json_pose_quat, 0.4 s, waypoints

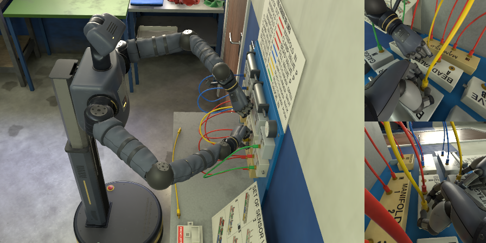R 673 -92 1048, 77 26 -59, -5 94 34, 9, tips 18 29 108, 18 62 108, 6 45 63, -10 43 55, -22 42 50. L 668 -5 1161, 76 35 -54, -1 85 53, 9, tips 20 -30 107, 18 -63 107, 6 -45 62, -10 -43 56, -22 -42 51. Base. Camera 407 -1213 2197, -2 73 -68, 100 4 1
{"right": {"position": [0.673, -0.092, 1.048], "rotation": [0.422, 0.051, 0.889, 0.169], "gripper": 0.009, "thumb": [0.018, 0.029, 0.108], "index": [0.018, 0.062, 0.108], "middle": [0.006, 0.045, 0.063], "ring": [-0.010, 0.043, 0.055], "little": [-0.022, 0.042, 0.050]}, "left": {"position": [0.668, -0.005, 1.161], "rotation": [0.405, 0.112, 0.872, 0.253], "gripper": 0.009, "thumb": [0.020, -0.030, 0.107], "index": [0.018, -0.063, 0.107], "middle": [0.006, -0.045, 0.062], "ring": [-0.010, -0.043, 0.056], "little": [-0.022, -0.042, 0.051]}, "base": [0.000, 0.000, 0.000]}

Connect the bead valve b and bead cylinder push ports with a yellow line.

{"right": {"position": [0.659, -0.091, 1.046], "rotation": [0.444, 0.053, 0.879, 0.167], "gripper": 0.010, "middle": [0.006, 0.044, 0.073], "ring": [-0.010, 0.041, 0.064], "little": [-0.022, 0.040, 0.058]}, "left": {"position": [0.656, -0.007, 1.160], "rotation": [0.424, 0.116, 0.863, 0.249], "thumb": [0.018, -0.030, 0.107], "index": [0.018, -0.063, 0.108], "middle": [0.006, -0.043, 0.072], "ring": [-0.010, -0.040, 0.063], "little": [-0.022, -0.040, 0.057]}, "base": [-0.001, 0.000, 0.000]}
